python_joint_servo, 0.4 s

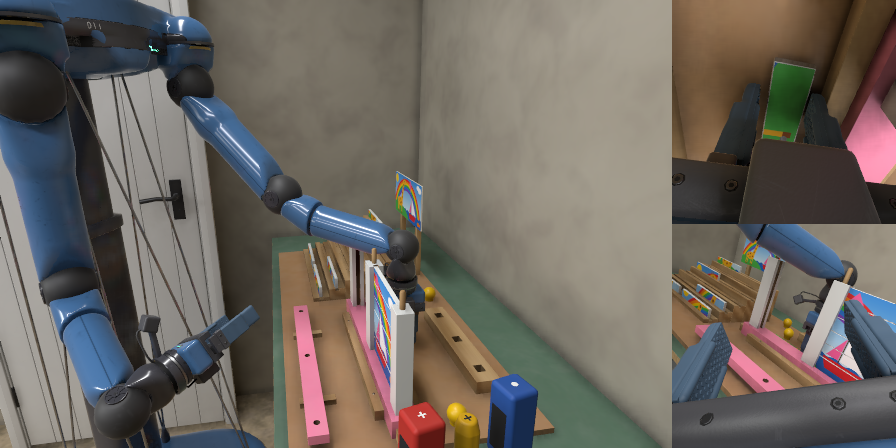R joints 32 -10 90 99 -105 52, 384 -153 192, 31 93 19, 79 -36 49, 94. L joints -9 39 41 0 -79 -55, 638 127 32, 1 0 -100, -90 -45 -1, 40. Torso joints 723. Base. Camera 785 -752 581, -31 91 -29, 95 31 -3
right.servo_j([0.554, -0.183, 1.569, 1.726, -1.833, 0.905])
right.gripper.move(0.094)
left.servo_j([-0.157, 0.678, 0.717, 0.002, -1.384, -0.952])
left.gripper.move(0.040)
torso.move(0.723)
base.move(0.000, 0.000, 0.000)

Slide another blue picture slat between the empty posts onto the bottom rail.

left.servo_j([-0.159, 0.686, 0.683, 0.002, -1.359, -0.951])
left.gripper.move(0.000)
